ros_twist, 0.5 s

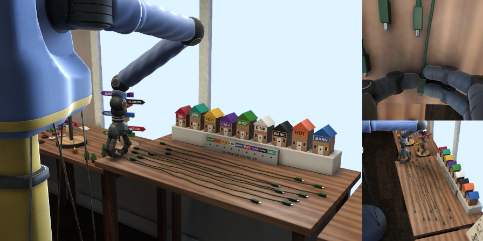R 630 -47 8, 1 4 -100, -93 38 1, 4, tips 0 -15 158, 15 10 159, -15 13 160. Base. Camera -1038 -843 649, 93 27 -25, 28 -96 0

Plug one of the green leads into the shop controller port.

twist: {linear: {x: 0.056, y: -0.183, z: 0.068}, angular: {x: 0.00, y: 0.00, z: -0.53}}
gripper: {position: 0.000}
thumb: {thumb_x: 0.000, thumb_y: 0.000, thumb_z: 0.000}
index: {index_x: 0.000, index_y: 0.000, index_z: 0.000}
middle: {middle_x: 0.000, middle_y: 0.000, middle_z: 0.000}
cmd_vel: {linear: {x: 0.000, y: 0.000}, angular: {z: -0.002}}
